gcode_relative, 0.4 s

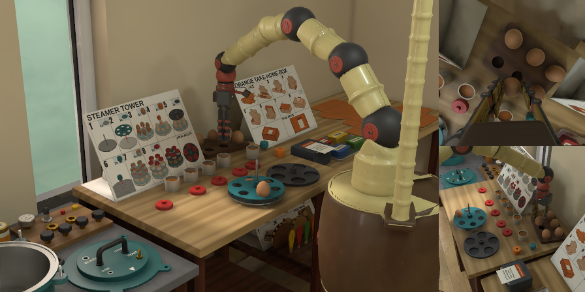R 609 -453 78, 0 1 -100, 1 -100 -1, 42. Base. Camera 76 1824 928, 22 -91 -36, -97 -24 0

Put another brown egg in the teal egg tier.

G91 G1 X-43.2 Y59.7 Z7.9 A-0.4 B-0.4 C6.8 S36.1
